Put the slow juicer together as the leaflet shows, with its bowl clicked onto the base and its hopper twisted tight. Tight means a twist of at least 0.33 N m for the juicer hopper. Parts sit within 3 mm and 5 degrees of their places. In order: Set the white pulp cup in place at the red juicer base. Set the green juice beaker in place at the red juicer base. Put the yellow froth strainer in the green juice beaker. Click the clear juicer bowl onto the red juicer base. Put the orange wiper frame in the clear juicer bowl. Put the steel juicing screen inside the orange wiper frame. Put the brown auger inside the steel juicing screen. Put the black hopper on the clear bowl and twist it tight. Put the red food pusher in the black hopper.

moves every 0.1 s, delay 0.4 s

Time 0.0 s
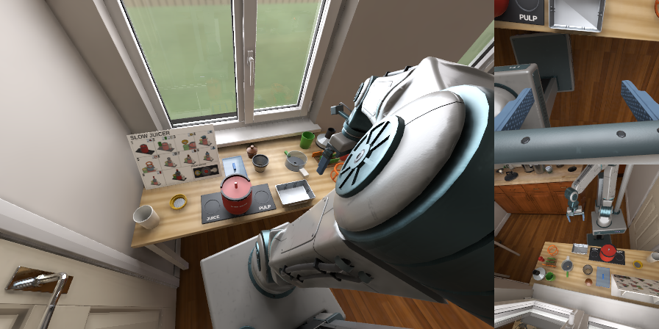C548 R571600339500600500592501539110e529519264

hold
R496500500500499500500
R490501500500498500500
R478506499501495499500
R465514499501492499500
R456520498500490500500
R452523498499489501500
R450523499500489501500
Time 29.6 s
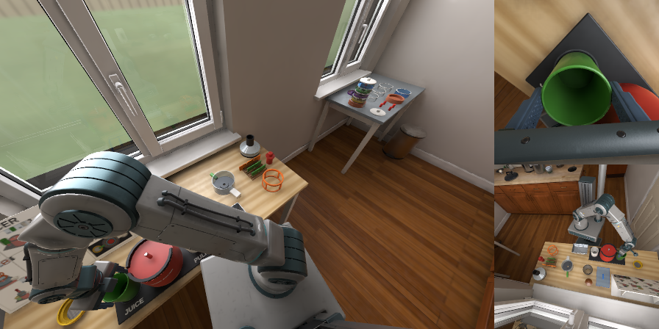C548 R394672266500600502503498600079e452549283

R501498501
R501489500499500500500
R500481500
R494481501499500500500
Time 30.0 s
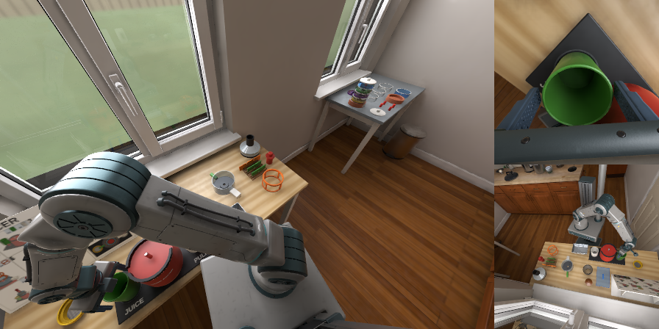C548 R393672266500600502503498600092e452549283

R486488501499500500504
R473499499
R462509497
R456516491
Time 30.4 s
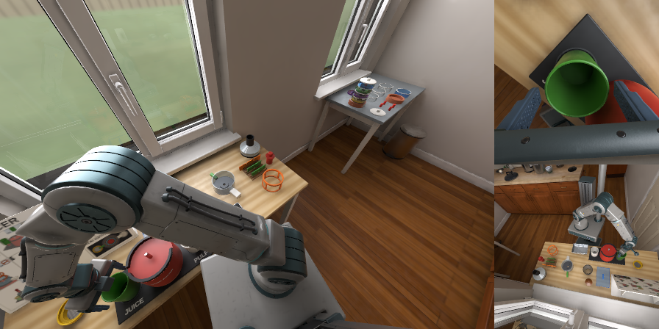C548 R393666266500600501503499600092e453547284

R455519484500500500505
R455519480
R456518479
R461516481
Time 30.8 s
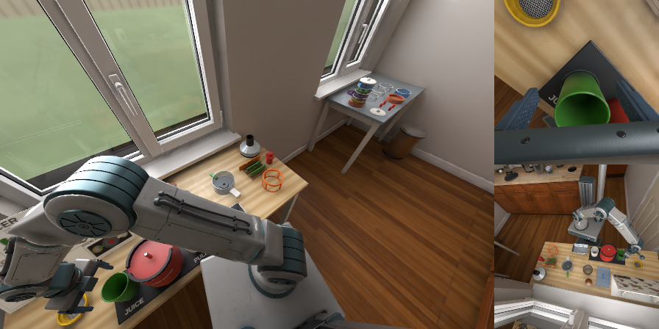C548 R380667265500600500504500600096e449552284

R468514484500500501503
R477510489
R485506493
R492502496
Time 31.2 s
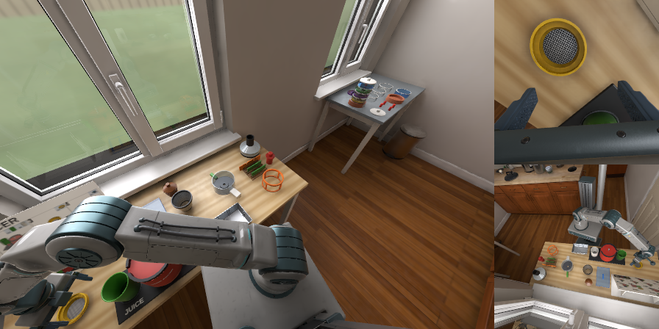C548 R361675257501600500503500600101e436571278

hold
hold
hold
R500507501
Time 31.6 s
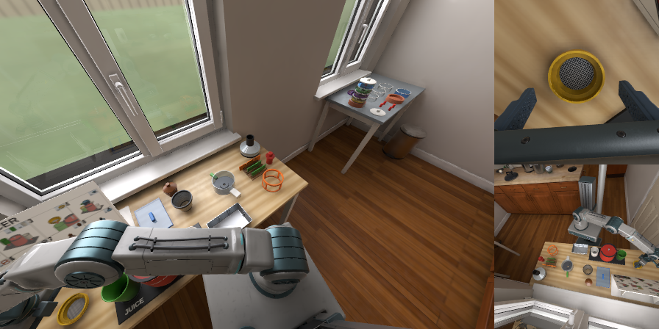C548 R352679252500600500503500600104e431586273

R500515501
R501519501
R501519501
R500515501
R500511500
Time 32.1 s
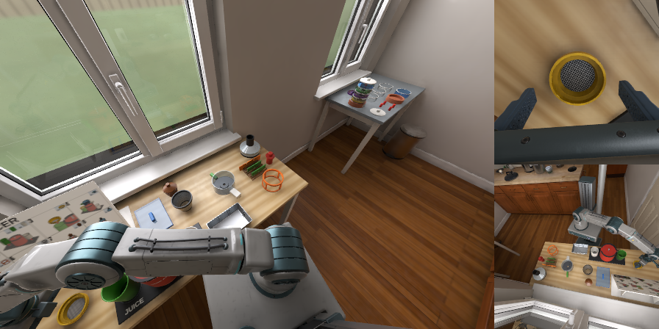C548 R352680252500600500503500600104e430587273

hold
R500501500
R500500500500500500474
hold
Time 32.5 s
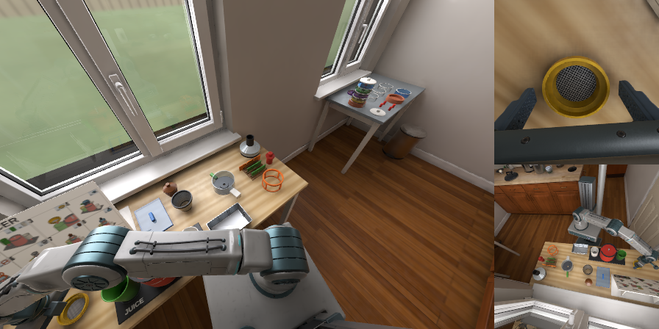C548 R352688253500600500503500600104e429592272

hold
hold
hold
R500499500500500500495
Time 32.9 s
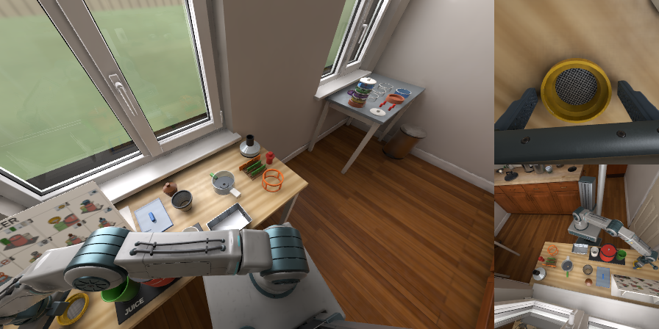C548 R352690253500600500503500600086e429593272

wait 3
R502489501
R504476502
R511464504
R520459506
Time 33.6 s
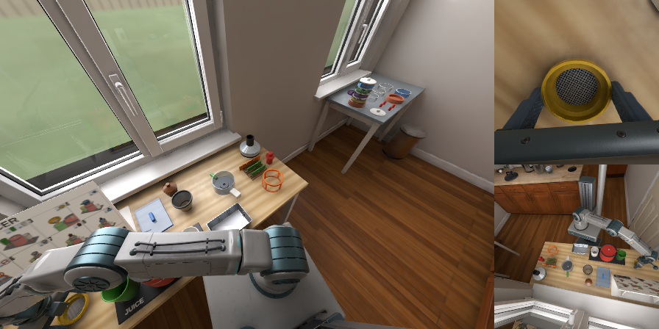C548 R352689253500600500503500600082e429593272

R527456508
R530457509
R534461511
R538467512
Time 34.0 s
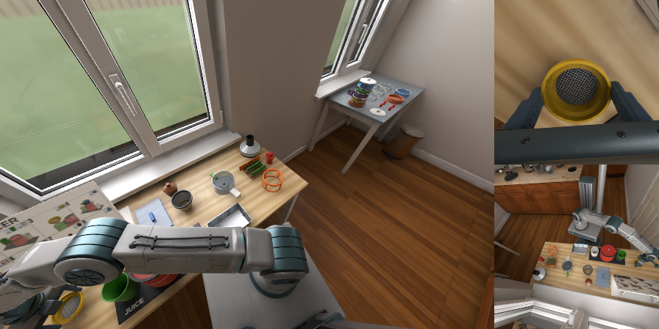C548 R355678254500600500503500600082e432584274

R544479514
R546492515
R543501514
R536505511
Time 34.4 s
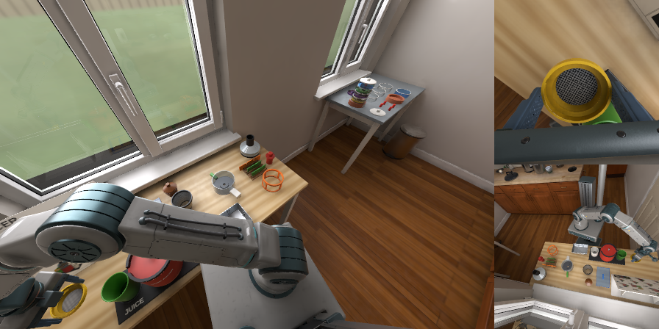C548 R369661258499600500503500600082e442562278

R526505508
R516504505
R508502503
hold
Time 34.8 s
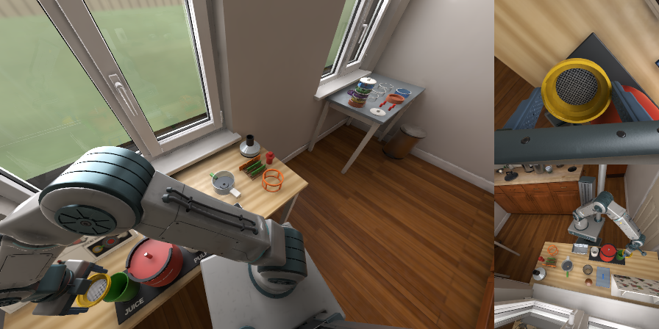C548 R387658264500600500504500600082e454546283

hold
hold
R500506500
R500511500
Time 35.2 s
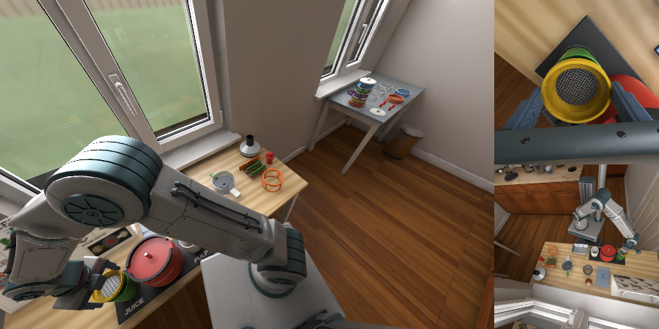C548 R393659266500600500504500600082e458543284

R500513500
R500512500
R500511500
R500508500
R500504500
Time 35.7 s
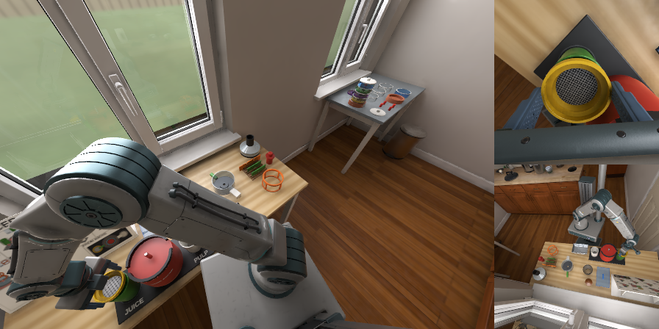C548 R393662266500600500504500600082e457544284

hold
hold
R500500500500500500514
hold
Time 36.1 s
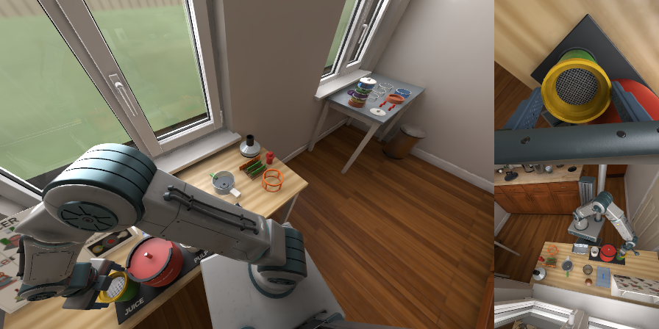C548 R393666266500600500504500600082e454546284

hold
hold
R501498500
R500490500
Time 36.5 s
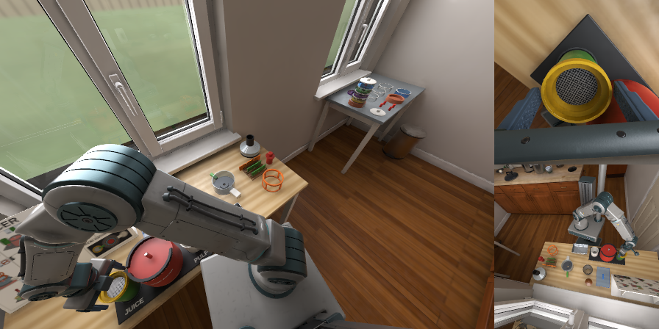C548 R393667266500600500504500600096e454546284

R499480503500500500494
R497473515500501500500
R497472528500502500495
R503474539
R512478544500502500494
